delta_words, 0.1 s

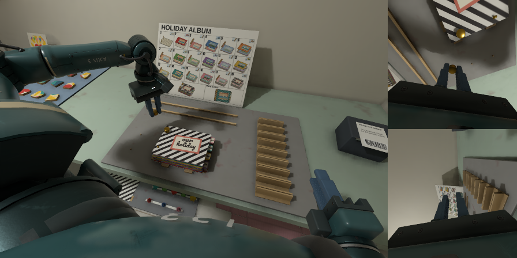R 265 332 174, 19 13 97, 9 98 -15, 18. L -135 382 458, 0 100 1, -80 0 -60, 18. Base. Head 36 46. Camera 472, 0 72 70, 100 0 0

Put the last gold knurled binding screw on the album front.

R right 0 L right 6 up 7 near 45 tipnear 1 ccw 10 close 18 B500500500 E500500
